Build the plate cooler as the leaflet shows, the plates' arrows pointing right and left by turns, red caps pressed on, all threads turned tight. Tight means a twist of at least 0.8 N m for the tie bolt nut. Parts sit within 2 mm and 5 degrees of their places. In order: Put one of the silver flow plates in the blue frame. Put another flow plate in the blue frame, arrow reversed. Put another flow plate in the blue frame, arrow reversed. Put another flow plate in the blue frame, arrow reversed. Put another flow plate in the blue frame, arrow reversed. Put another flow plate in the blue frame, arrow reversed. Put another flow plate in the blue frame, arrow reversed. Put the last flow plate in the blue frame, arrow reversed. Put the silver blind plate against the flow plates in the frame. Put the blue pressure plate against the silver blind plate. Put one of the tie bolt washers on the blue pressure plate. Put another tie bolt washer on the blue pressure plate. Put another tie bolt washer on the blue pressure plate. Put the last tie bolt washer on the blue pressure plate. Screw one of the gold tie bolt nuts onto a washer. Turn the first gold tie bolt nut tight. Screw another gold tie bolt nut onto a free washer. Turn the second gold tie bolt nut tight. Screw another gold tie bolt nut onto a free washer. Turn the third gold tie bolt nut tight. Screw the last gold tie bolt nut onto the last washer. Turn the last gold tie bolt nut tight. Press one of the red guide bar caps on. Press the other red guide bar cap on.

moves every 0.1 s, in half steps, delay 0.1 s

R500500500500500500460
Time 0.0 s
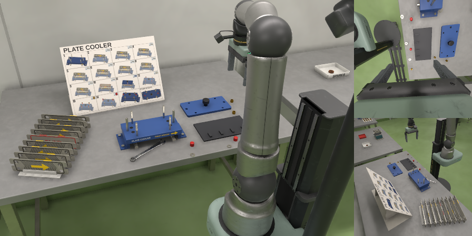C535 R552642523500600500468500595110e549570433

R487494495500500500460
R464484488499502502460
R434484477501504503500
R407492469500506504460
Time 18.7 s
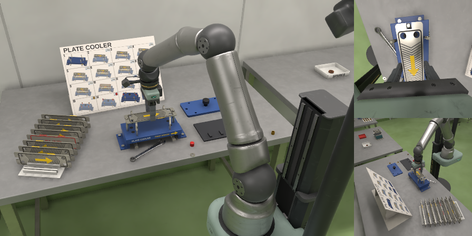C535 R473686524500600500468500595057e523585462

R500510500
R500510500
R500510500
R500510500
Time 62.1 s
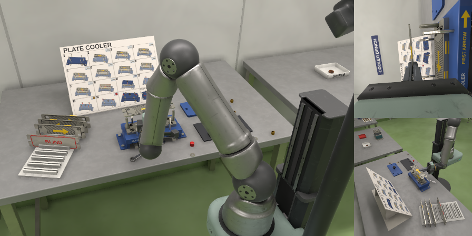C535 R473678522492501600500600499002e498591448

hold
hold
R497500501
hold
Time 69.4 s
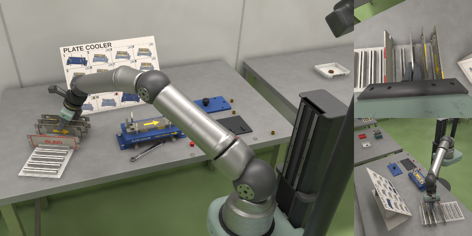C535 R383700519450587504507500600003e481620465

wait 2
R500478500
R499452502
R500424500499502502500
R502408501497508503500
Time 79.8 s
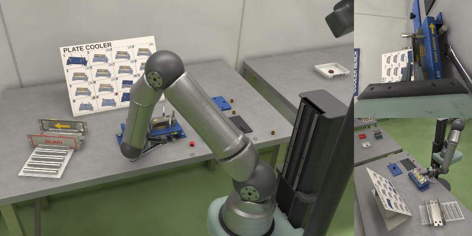C535 R474691522520523595508597475009e490595442

R493486457
R491470456
R488452470498498499500
R471434491493492497500
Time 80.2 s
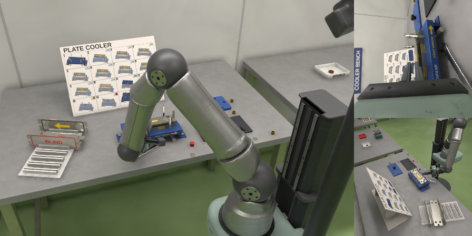C535 R472686514520523595508596475009e491592438

R446432512486480492500
R414454529478464485500
R386480534474450479500
R378498534477442476500
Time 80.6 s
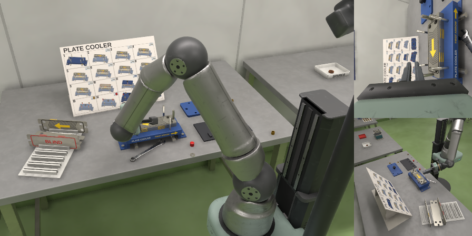C535 R457675518503535594522591465009e503583435

R377500530480438475500
R381502525485436473500
R387502521492432471500
R393502517499430470500
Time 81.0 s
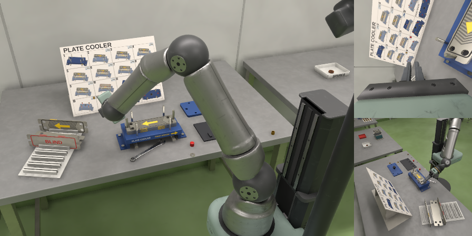C535 R431674524470550582555579472009e504584439

R398502514503428469500e488520538
R404502510506426468500e487522540
R412504507510426468500
R420508501515426467500
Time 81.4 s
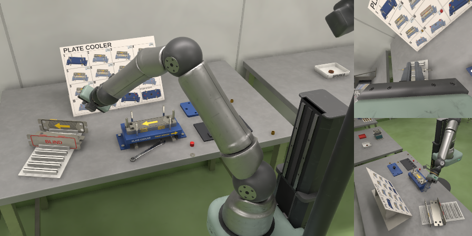C535 R409674527444558560578562512009e501588446

R426510502517424466500
R437512502520424465500
R444516500522424466500
R453520499522424466500
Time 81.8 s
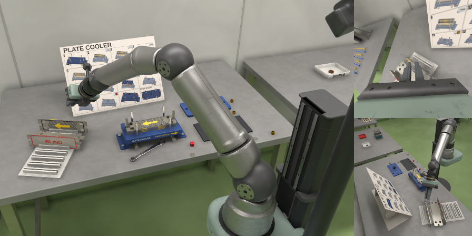C535 R393676527435568533569536563009e496596455

R463524503524426466500e463566541
R470528501524428466500
R477532500521432467500
R487538501514448475500
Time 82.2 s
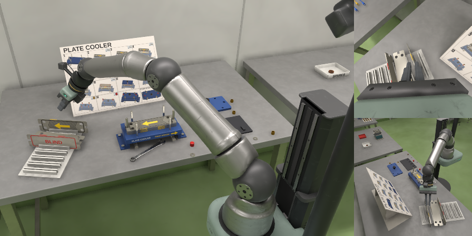C535 R385681527443581510528508596009e488610465

R493536502508466484500
R497522501505484493500
hold
R501498498500500500500
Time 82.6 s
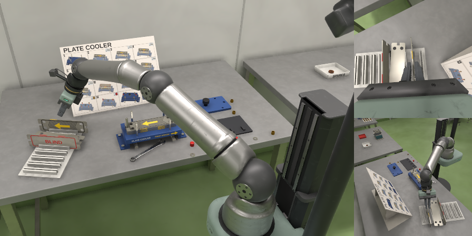C535 R384688528450587503507500600009e483623470

hold
hold
R500500500
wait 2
R500520500500500500507
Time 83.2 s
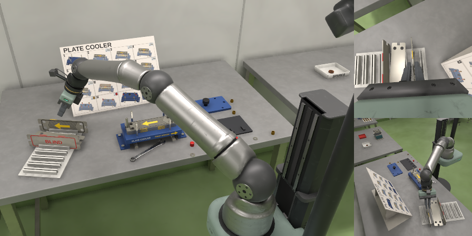C535 R384687527450587503507500600009e483623470

R500540500
R499548502
R500544500
R500536500
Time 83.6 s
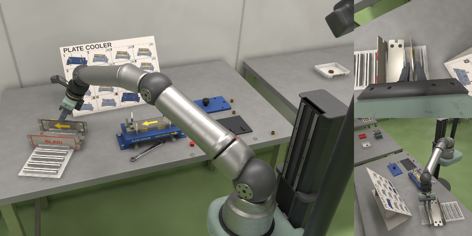C535 R384696527450587503507500600016e483625471

R500524500
hold
hold
R501500498
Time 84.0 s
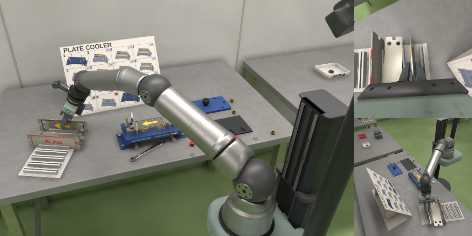C535 R384700528450587503507500600016e482627471

hold
R498500499500500500484
hold
hold
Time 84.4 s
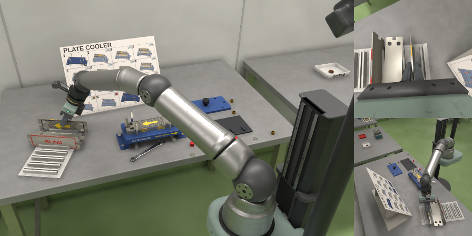C535 R384700527450587503507500600002e482627471

hold
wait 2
R502478501
R502454501500502500500
R508436501504512506500
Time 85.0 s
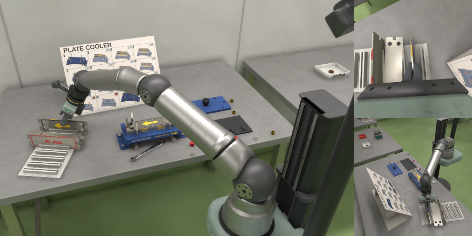C535 R384698527450587503507500600003e482626471

R519432501509522514500
R535442503515536523500
R545460505515550529500
R552474503514556531500
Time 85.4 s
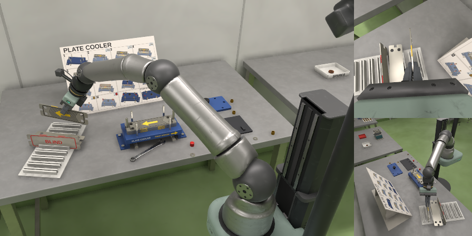C535 R388685528443580518524495597003e489609464

R559478503511558532500
R564480501509560533500
R568482501506562534500
R573482500503564537500
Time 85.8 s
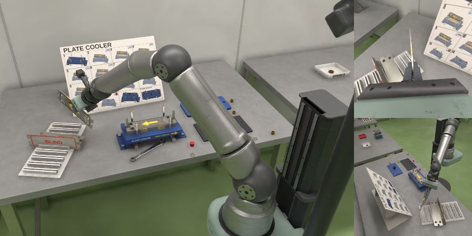C535 R401679528440562551564499577003e495594450

R578484502497566542500e502480449
R584486500495566547500
R587490497493564551500
R590492494492560555500
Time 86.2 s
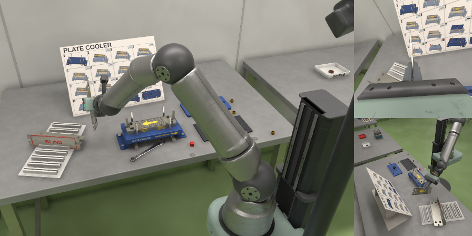C535 R418676528455546577589526537003e496589439

R593494493493558562500
R593496491496556565500
R593496491501552569500
R593498493508550567500
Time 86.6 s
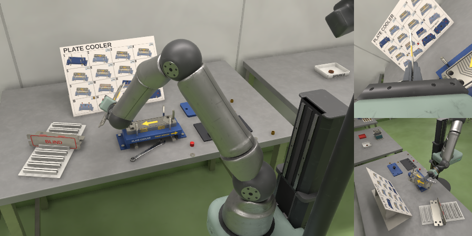C535 R439674526475533591575566497003e500585437

R591502492514548565500
R585506490521544562500
R583510491526542555500
R571516493527540547500
